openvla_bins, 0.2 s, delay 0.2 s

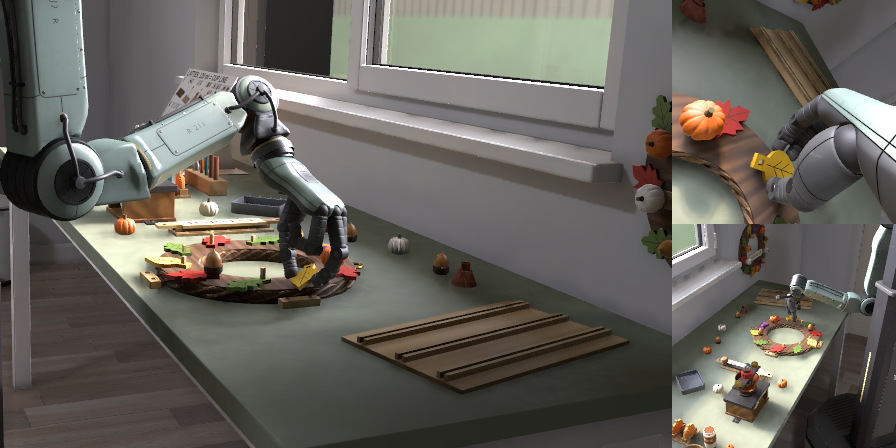R -43 68 1327, -13 99 9, 86 16 -48, 31, tips 18 32 148, 31 81 150, 8 83 150, -13 48 80. Base. Camera 380, 5 -98 -20

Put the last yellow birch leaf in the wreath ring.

128 126 128 128 128 128 120 128 121 128 128 135 128 128 133 128 128 128 128 128 128 128
